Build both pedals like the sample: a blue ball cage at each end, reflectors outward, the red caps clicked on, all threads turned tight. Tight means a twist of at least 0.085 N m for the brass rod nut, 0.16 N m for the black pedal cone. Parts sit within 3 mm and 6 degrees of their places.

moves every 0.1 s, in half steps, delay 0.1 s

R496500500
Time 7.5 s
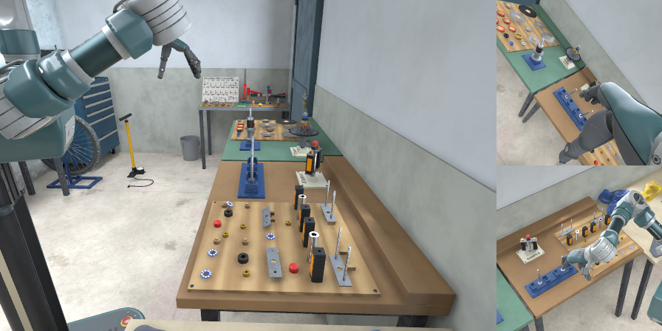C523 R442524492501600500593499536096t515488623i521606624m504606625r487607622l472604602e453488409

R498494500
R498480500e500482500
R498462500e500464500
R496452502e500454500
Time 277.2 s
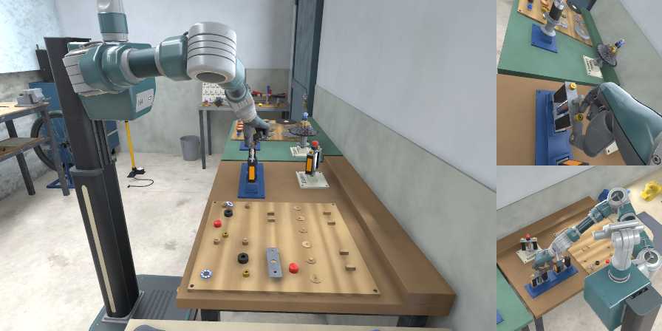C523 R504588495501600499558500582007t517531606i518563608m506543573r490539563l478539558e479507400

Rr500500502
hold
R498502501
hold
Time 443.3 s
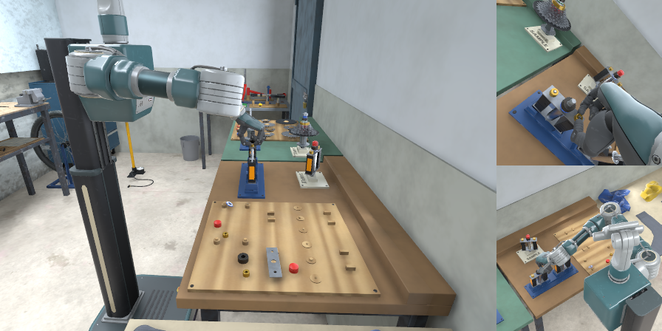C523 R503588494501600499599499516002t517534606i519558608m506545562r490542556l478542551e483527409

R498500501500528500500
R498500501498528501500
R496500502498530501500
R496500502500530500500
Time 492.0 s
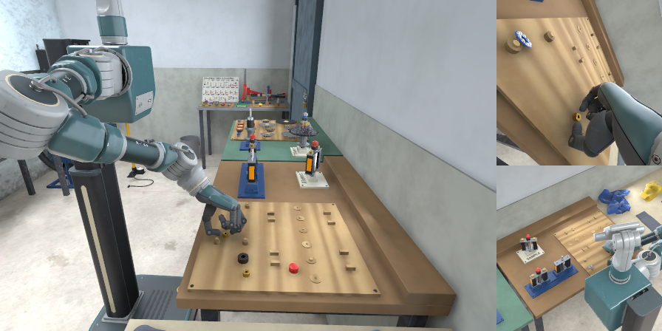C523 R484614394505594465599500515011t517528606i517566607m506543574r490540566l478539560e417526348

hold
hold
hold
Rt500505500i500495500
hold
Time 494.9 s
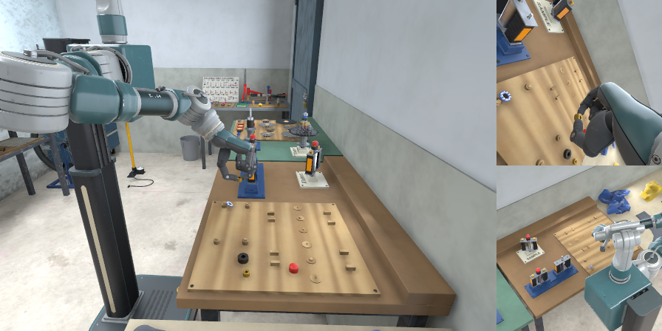C523 R495581411511594467595500532002t518534606i519557608m507545563r490543556l478542551e423518349

R533454595500472500500e579464534
R530460598500470500500
R525468603500470500500
R520476605500468500500
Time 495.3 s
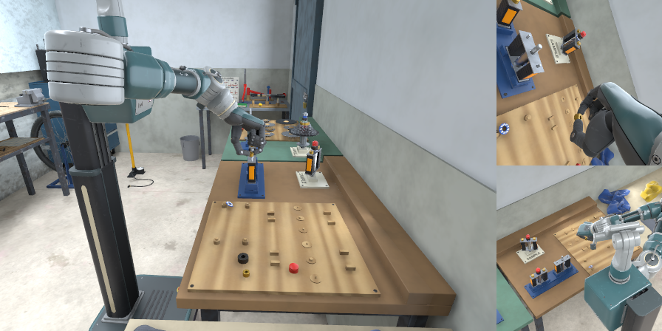C523 R502572430517594470586500551002t518534606i519557608m507545563r490543556l478542551e440511356

R513482609500468500500e573480552
R507490611502468499500e569480558
R503500611501468497500
R496514605501468497500
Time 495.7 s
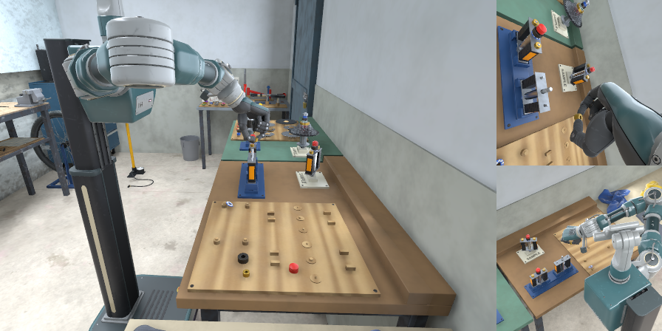C523 R506569453524594474572501569002t518534606i519557608m507545563r490543556l478542551e456507368

R488528598500470500500
R484544580500476500500
R487552557502482499500
R489552534502490499500e519532518
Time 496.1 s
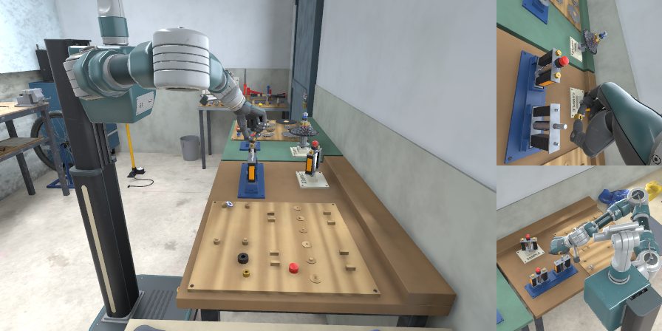C523 R504576471529593479558501582002t518534606i519557608m507545563r490543556l478542551e469510381

R493542514
R496528506
hold
R498502501
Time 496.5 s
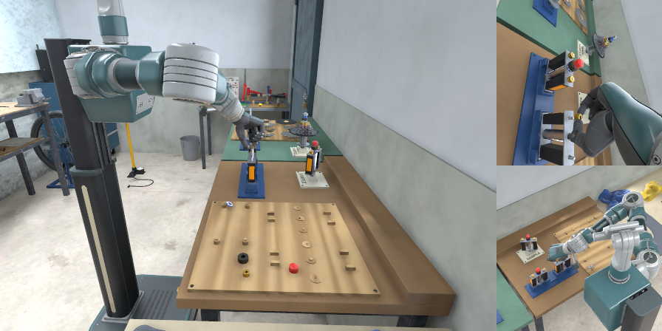C523 R503584474529594480555500583002t518534606i519557608m507545563r490543556l478542551e472515384

hold
hold
R499500503
R501502502
R501504502
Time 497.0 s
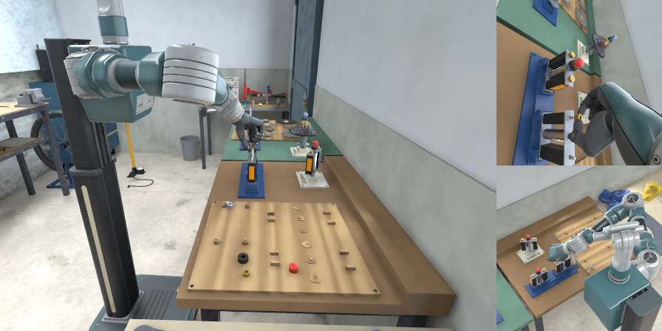C523 R504584474529594480555500583002t518534606i519557608m507545563r490543556l478542551e471516384

R498506501
R496506502
R496506502
R497506503
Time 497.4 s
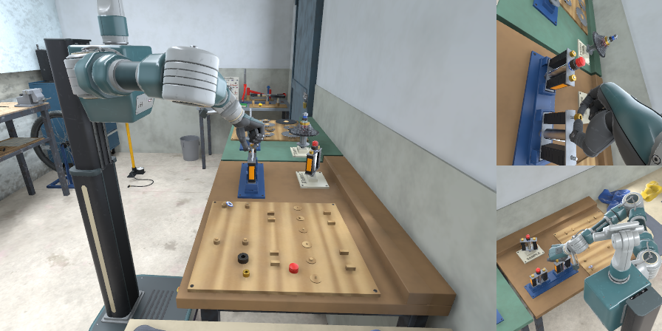C523 R504585474529594480555500583002t518534606i519557608m507545563r490543556l478542551e472517384

R499506503
R499508503
R498510501
R498508501
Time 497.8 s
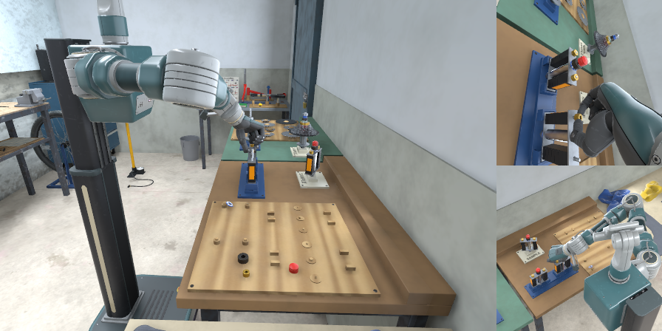C523 R504587474529594480555500583002t518534606i519557608m507545563r490543556l478542551e472518384

R498504501
hold
hold
R498502501498518501500
R498502501498542501500
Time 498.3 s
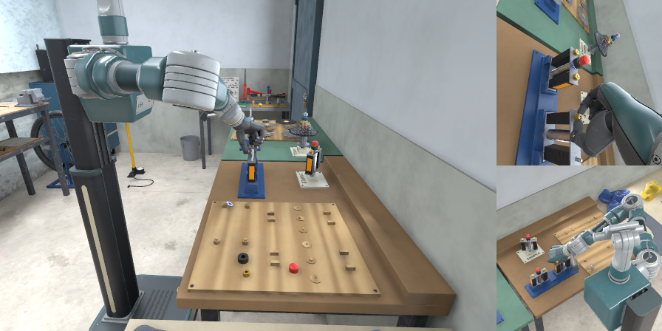C523 R504587474529594480556500583002t518534606i519557608m507545563r490543556l478542551e472519384

R497502503500574500500e536520565
R499502503500600500500
R499500503500614500500
R496500502498618501500e540520609
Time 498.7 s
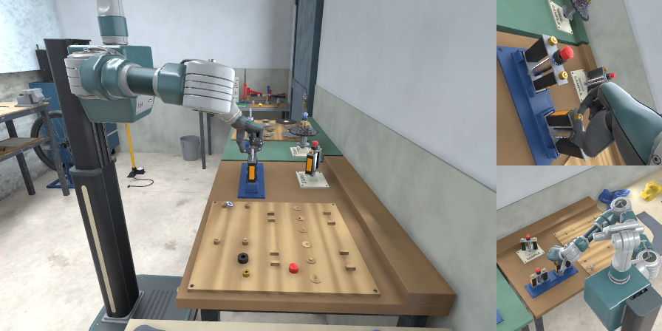C523 R503587473514594468592500540002t518534606i519557608m507545563r490543556l478542551e478523395

R495500503497618499500e534480616
R496500502496616500500
R496500502497616499500
R496500502498610501500
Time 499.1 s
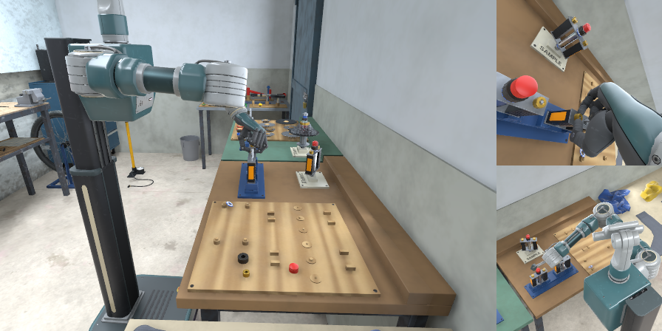C523 R502587473486594468591500459003t518534606i519557608m507545563r490543556l478542551e485524416

R497500503497572499500
R497498503
R496498502500504500500
hold
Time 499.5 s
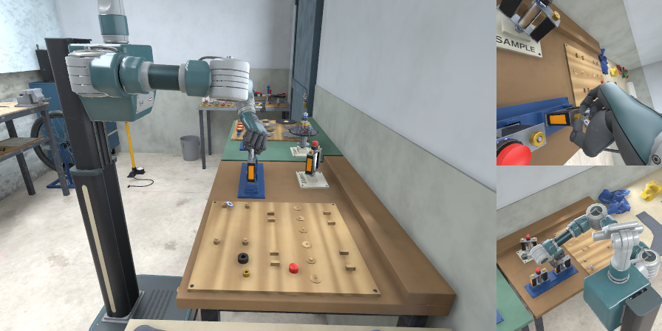C523 R502587474475594476566498425002t518534606i519558608m507545563r490543556l478542551e486522426

R498500501500498500500t500505498i501493496e501486502
R499500503500484500500t500502500i500498499e501474502
R499500503500464500500t500499500i500501500
R499500503500432500500t500499500i500501500e497462475
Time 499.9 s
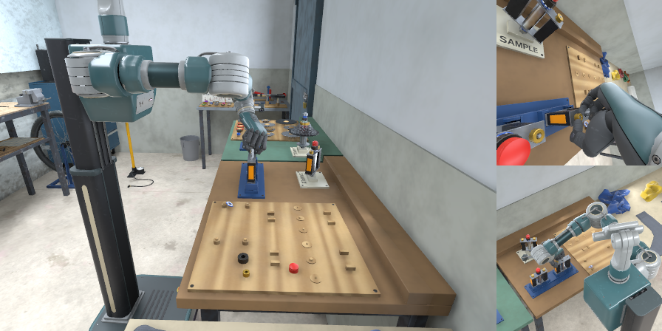C523 R502587474477594474572499431003t518534606i518558608m507545563r490543556l478542551e486519426

R498502501500404500500t500498500i500502500
R498500501500388500500t500497501i500502500e488452441
R498498501500384500500i500502500
R498498501501384502500t500499500i500502500e474458411
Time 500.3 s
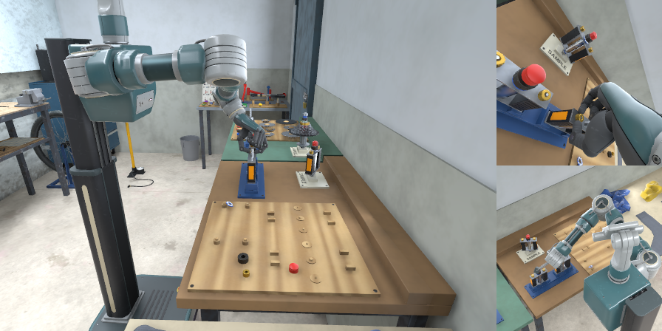C523 R503588474498593464600499492007t518531607i518560608m507545563r490543556l478542551e485511419

R498498501503384501500t500501499i500502500m500499504r500499502l501498502
R498498501503384501500m500499506r500498506l501498503e456470395
R496500502502392499500m500500506r500499505l500498505
R497498503502432499500m500500506r500499503l500499504
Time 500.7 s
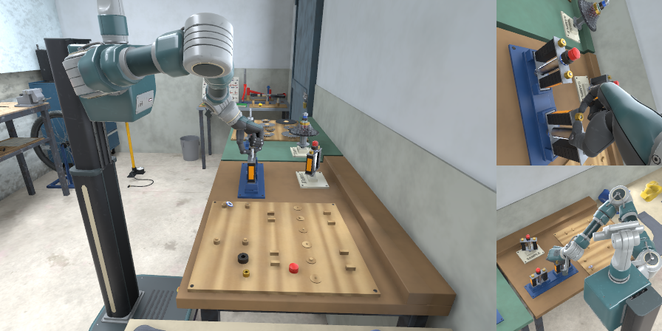C523 R503588474523593473573501568007t518531606i518563608m507544568r490541560l479540554e478503399

R499498503502474499500m500499505r500500502
Rr500500502l501500502
Rm500500502r500500502
Rr500500502l500500502
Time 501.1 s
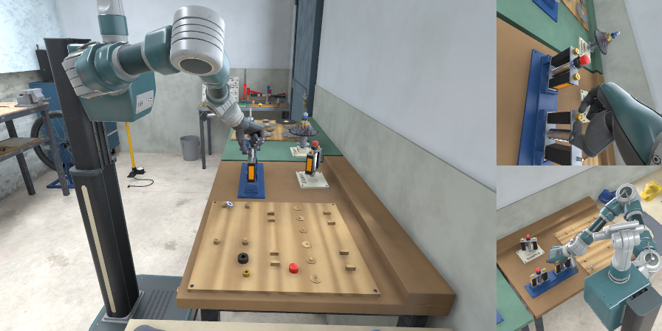C523 R503588474529593479558500582007t518531606i518563608m507543573r490541563l479539558e474502392

Rr500500502
R498500501500500500500
Rr500499501
Rr500499501
R499500503
hold
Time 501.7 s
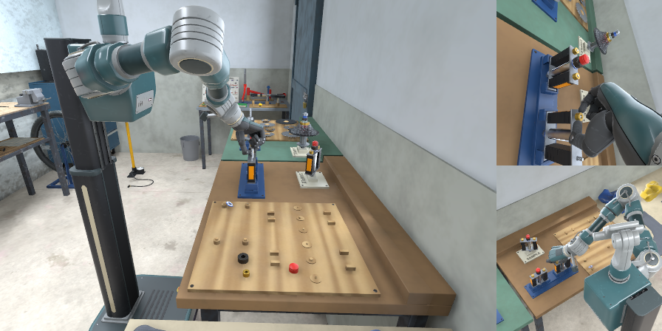C523 R504588474529594479558500581007t518531606i518563608m507544574r490540566l478539559e474502391

hold
R499500503500506500500t499505501i500495500
R499500503500518500500e508502512
R499502503500556500500t500504500i501494499
R499500503500596500500t500499499i500498499e540524583
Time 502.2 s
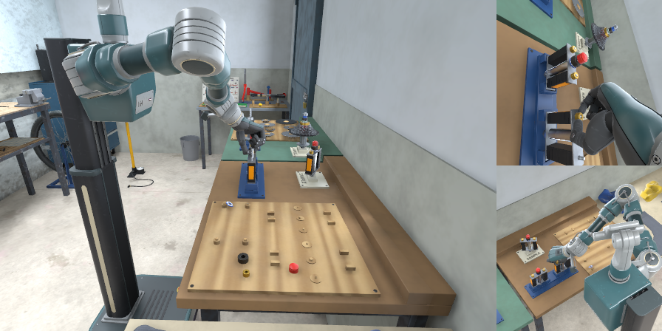C523 R504588474526594477566500576002t517535607i518560609m507544574r490540566l478539559e475502393

R499500503498618501500t501504496i501494496m500500498r500501498l501500499
R499500503497624499500t502509494i502491494m500500497r500500497l501500497e539536608
R496500502497624499500t502511494i502491495m500500497r500500497
R496498502497622499500t502511495i502490495m500500497r500500497l501500497e520546586
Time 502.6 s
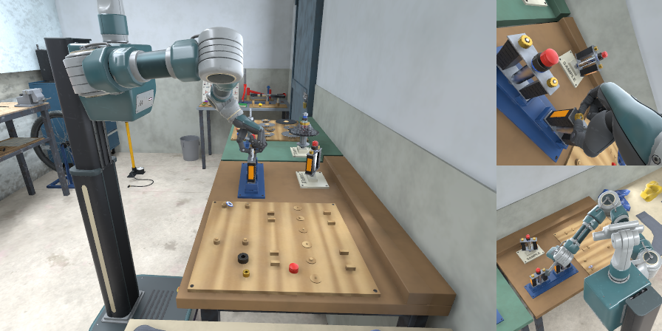C523 R503588473501594465600500503002t517534605i519558607m507544572r490540564l479539557e483508411

R495500503498622501500m500500497r500500497e511508581
R495500504498614501500m500500497r500500497l501501498e504470584
R497498503497576499500m500500497r500500497l500500498e499464555
hold
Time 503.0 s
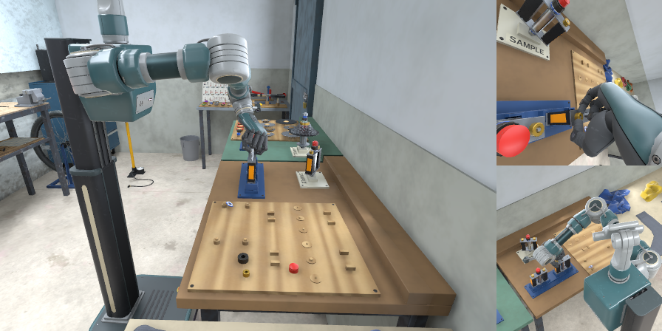C523 R502588474476594474571499430001t517535606i520558608m507544568r491540560l480540554e486510428

Ri501489494m500500497r500501497l500501498
hold
Rm500500497
Rm500501498r499501499l500501499
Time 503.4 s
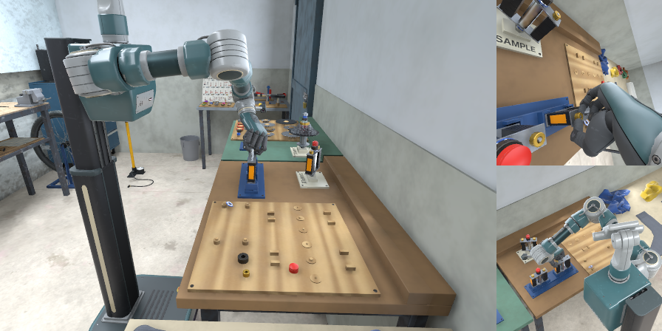C523 R502588474475594476567498426001t518535606i519558608m507544565r491541557l479540552e485508431

R499498503500492500500t501505497i501494497m500501500r500501500
R499498503500478500500t500499500i500499500m500500502r500500501l500500501
R499500503502450499500i500501500r500499501l500499501
R499500503503416501500t500498500i500502500r500499500e493466470
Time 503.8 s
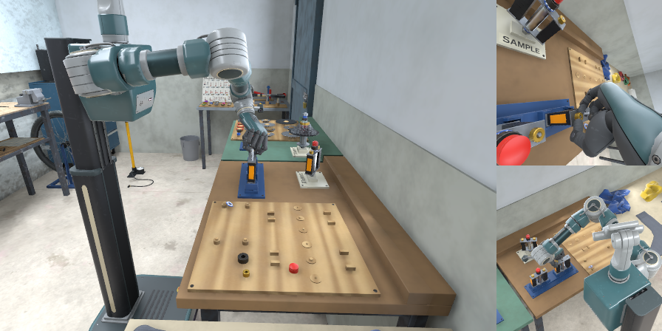C523 R502588474478594473574499433003t518534606i519559608m507544565r491541558l479541552e485508430

R498500501501394502500t500498500i500502500
R496500500500386500500t500498500i500502500e490496416
R497500499500384500500e485520392
R500500500502384499500
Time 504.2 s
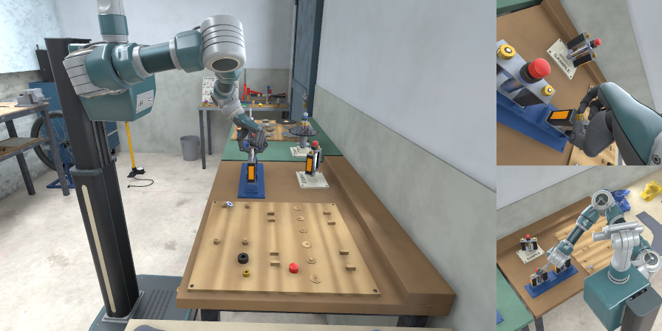C523 R503588474501594465600500502006t518532606i519561608m507544565r491541557l478540552e484502420

R498498501502384499500t500501500e462482390
R496498502500384500500
R496498502500410500500i500501500e461478425
R498500501502454499500t500499500i499501500m500499504r500500503l501499502
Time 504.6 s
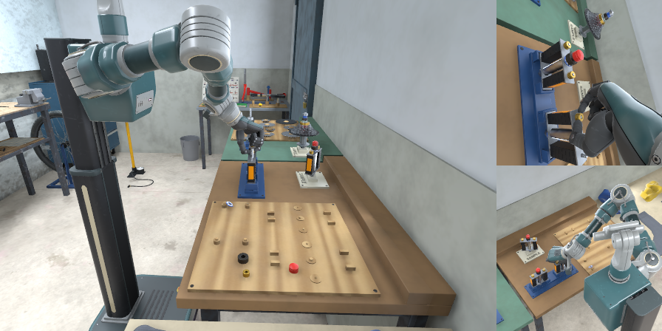C523 R503588474526593475567501575006t518532606i519562608m507544565r491541557l478540552e477501398

Rt500499500m500500506r500499504l501498503
Rm500500506l500499505
R501498502m499500505r500500505
R500498500501504502500t500505501i500495500r499501505l500501504
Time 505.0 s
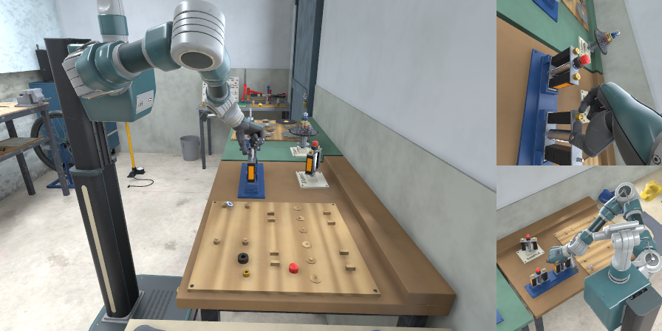C523 R504588474529593479558500582007t518531606i518562608m507544572r491540562l479539556e474499393

R501498502500510500500m500500502
R501500502500538500500i500495500
R500502504500580500500t500500498i500498498e535520566
R499502503500610500500t500504496i501494496m500500498r500500498l500500498
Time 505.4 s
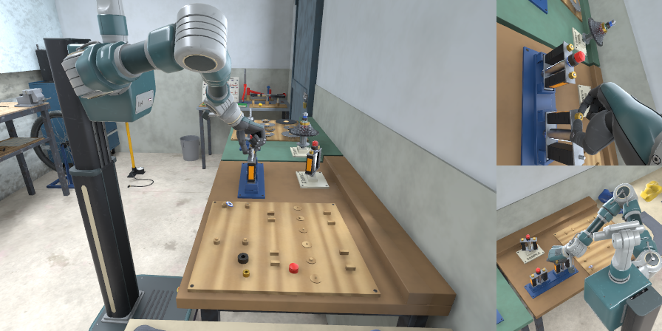C523 R504588474524594475572500569002t517535607i518559609m506544574r490541566l479539560e476500395

R499500503498620501500t501509494i502491494m500500497r500500497e540532601
R499498503498622501500t502511494i502491495m500500497l501500497
R496498502497622499500t502511495i502490495m500500497r500500497e524542590
R495498503497622499500m500500497r500500497l501501498e516540578
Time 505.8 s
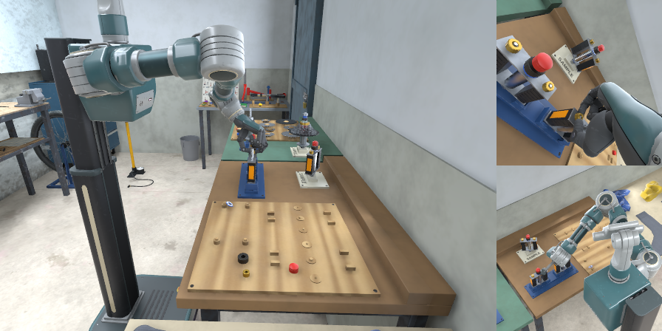C523 R503588473497594466600500492001t517535605i519558607m507544571r490540563l479540557e483507414

R495498504498622501500m500500497l501500498e508504580
R497498503498598501500m500500497r500500497l500500498e503486563
R499498503499552498500
Ri502489494m500500497r500501497l500500498
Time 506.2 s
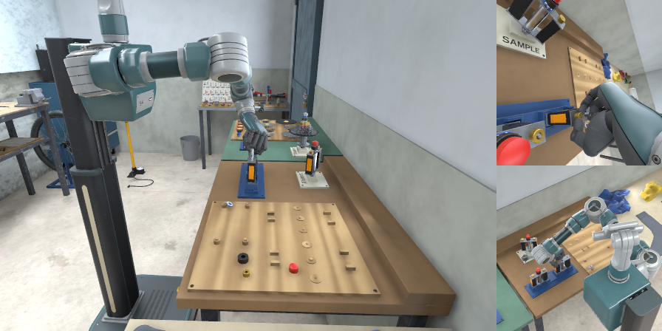C523 R502588474475594476568499426001t518535606i519558608m507544567r490540560l479540554e486510429

hold
Rm500500497r500501498l500501498
R497500503501492502500t501505497i501494497m500500499r500500499l500500499
R499498503500476500500t500501500i500499500m500500502r500499501l500500501
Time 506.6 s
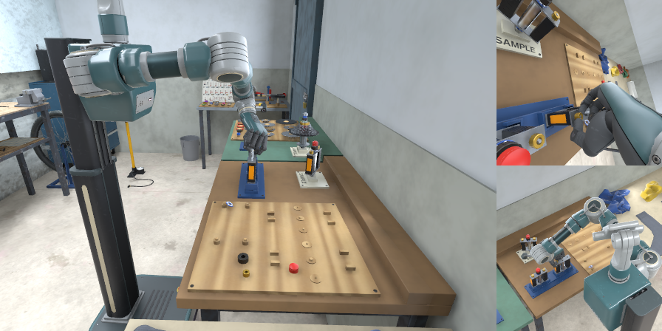C523 R502588474475594477566499425001t518535606i518558608m507544564r490541557l478540552e486510430

R499498503500448500500t500499500i500501500m500500502
R499500503500416500500t500498500i500502500r500500501e494466472
R498500501500394500500t500498500i500502499
R497498499500386500500t500498500e487478424
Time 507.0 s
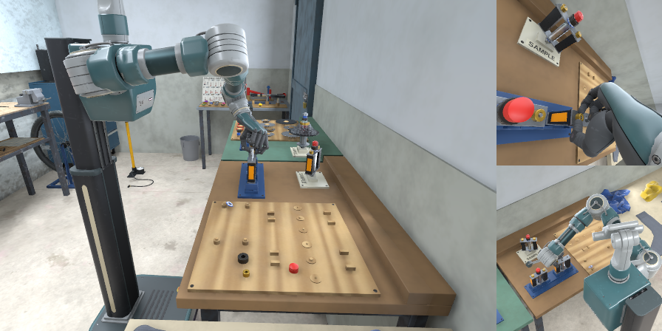C523 R503588474487594468592500462004t518533606i518560608m507544566r490540558l478540553e485506427

R497500499500384500500t500498500e484514393
R498500501502384499500t500499500i500501500
R498500501502386499500i500501500m500500504r500500502l501499502
R498498501502386499500m500500506r500498503l501499504e454476391
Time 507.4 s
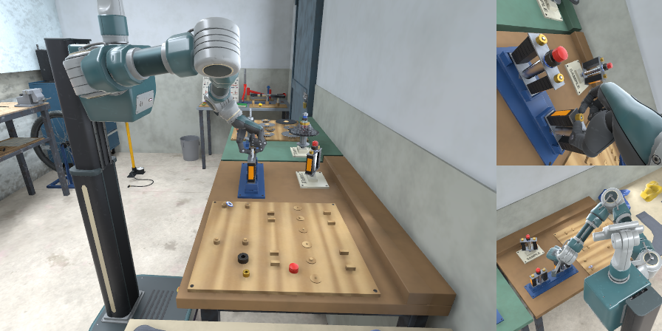C523 R504588474515594468591500542007t518531606i518562607m507544566r490541559l478540553e481504408

R496498502502410499500m500500506r500498503
R498498501502452499500m500500504r500500502l500500503
Rm500500503r500500502
R502500504r500500502l500500502
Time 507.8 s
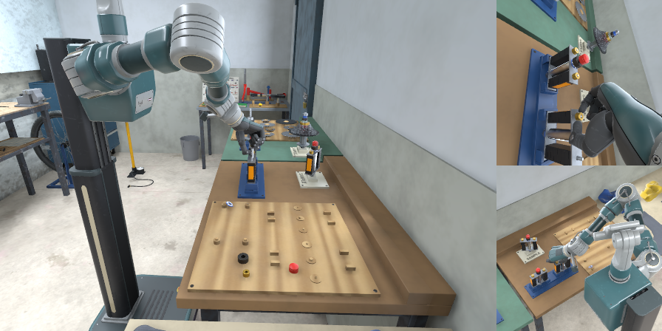C523 R504588474529594480558500582007t518531606i518562608m507543573r490539562l479539558e474501393

Rr500500502
hold
Rt500503500i500498500r500501502
R498500501500506500500t500505500i500495500
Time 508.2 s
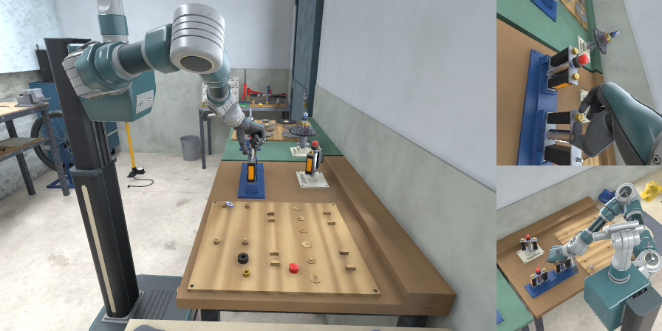C523 R504588474528594480558500581006t518532606i518562608m507543574r490539565l479539559e474501392

R498500501500518500500
R497500503498556501500t500501500i500500501e525514546
R499502503498596501500t500502498i501497498m500500499r500500499
R498502505498618501500t501506496i502492495m500500497r500500497l500500498e545532607
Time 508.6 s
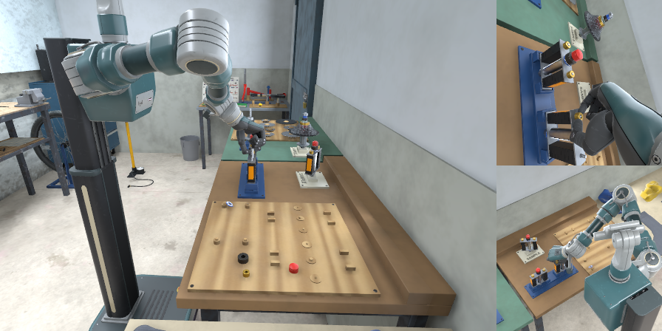C523 R504588474522594473578500563003t518534606i518560608m507543574r490540566l479539559e476502396

R499500503499624498500t501510494i502489493l501500497
R496498502497624499500i501491495m500500497r500500497e528542595
R496498502497624499500t502511495i502490495m500500497r500500497l501501497e520544581
R495498503498622501500m500500497r500500497e511508581
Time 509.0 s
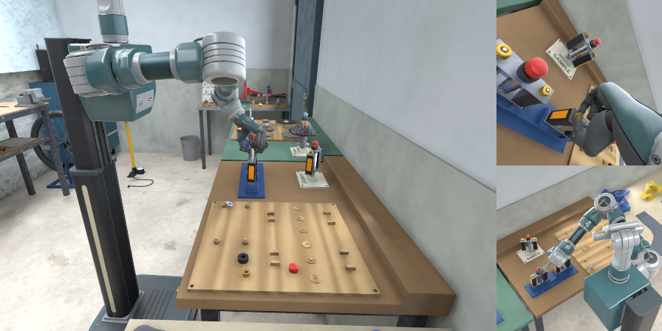C523 R503588473494594466598500481001t517535605i518558607m507544570r491540562l479539556e484510415

R495498503498614501500m500500497r500500497l500500498e504478575
R497498503497574499500m500500497r500500497l500500498
R499498503497530499500e500492524
R499500503500506500500i501489494m500500497r499501498l500501498
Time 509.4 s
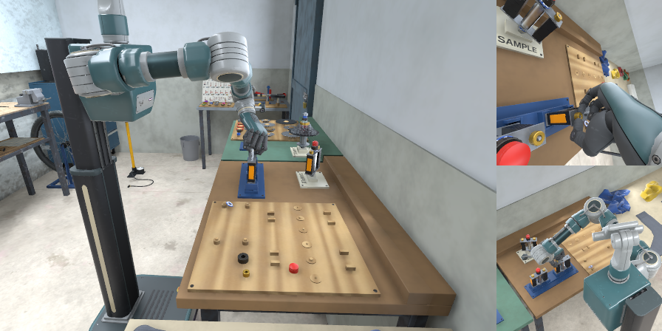C523 R502588474475594476567498426001t518535606i520559608m507544566r491540559l479540553e486510429

hold
R499500503500498500500t501508496i501492495r500501499
R499500503500484500500t500503499i500497499m500500501r501500500l500500501
R499498503500464500500t500499500i500501500m500500502r501499501l500499501
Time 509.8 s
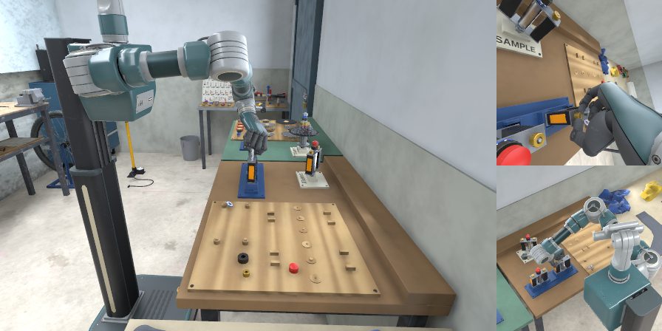C523 R502588474475594476567498426001t518535606i520559608m507544564r490541557l479541552e485509430

R498498501501432502500t500498500i500501500r500499501
R498500501500404500500t500498500i500502500e491460462
R498500501500388500500t500498500i500502500
R496500500501384502500e487502405
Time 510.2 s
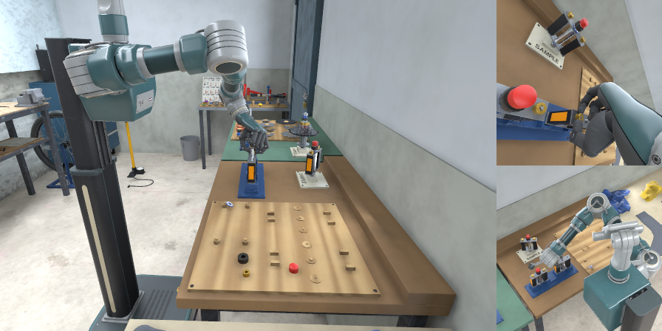C523 R503588474491594466596499471004t518533606i520561608m507544566r491540558l478540553e485504426

R497500499501384502500e481522377
R499500498502386499500i499501500m500500502r500500502l501500502
R498498501502386499500i499501500m500500503e459482391
R497498503502392499500
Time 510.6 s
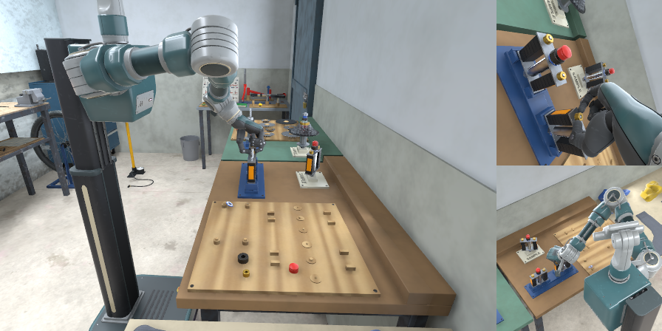C523 R504588473518593469586500551006t518532606i519562608m507544567r491540559l479540554e480504405

R497498503502430499500m500500504r500500503l500500502
R501500502502472499500i499500500m500500504r499501503
Rm500500504r499501503
R501500502r500501503l500500502
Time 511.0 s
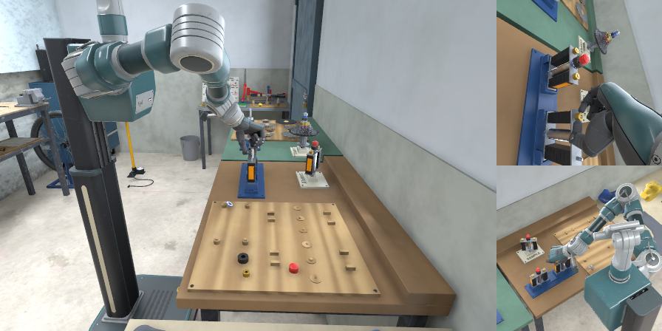C523 R504588474529593479558500582006t518532606i518563608m507543572r490540563l479540556e474501392

Rt499503501i500497500m499500502r500500503l500499503
R498500501501508502500t499505501i500495500
R498500501501520502500t500504500i501495500m500500501e508502516
R499500503500558500500t500498499i500499499
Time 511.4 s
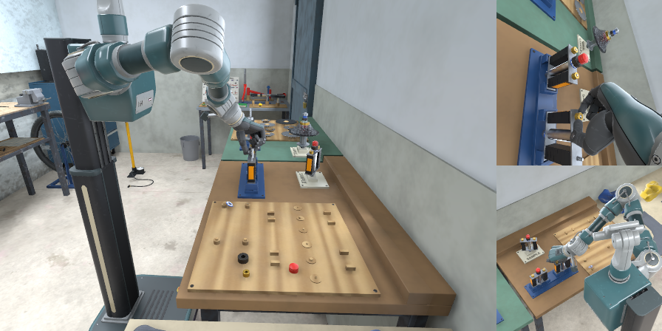C523 R504588474527594479561500579002t517535607i518560608m506543574r490540566l478539559e474501392

R499502503498596501500t501502497i501496497m500500499r500500499l501500499e540524583
R498502505498618501500t501508495i501492495m500500497r500500497l501501498
R497500503497622499500t502511495i502490495l501501497e537534604
R496498502497622499500m500500497r500500497
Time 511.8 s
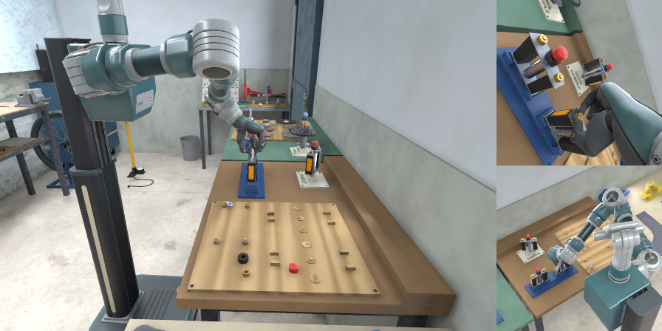C523 R504588473508594467597500524002t517534606i518558607m506543572r490540564l479539558e481505406

R496498502497624499500t502511495i502490495m500500497r500500497l500500498e520542581
R495500503498624501500m500500497r500500497l500500498e512512583
R495500503498616501500m500500497r500500497l500500498e505488573
R497498503498574501500m500500497r500501497l500501498
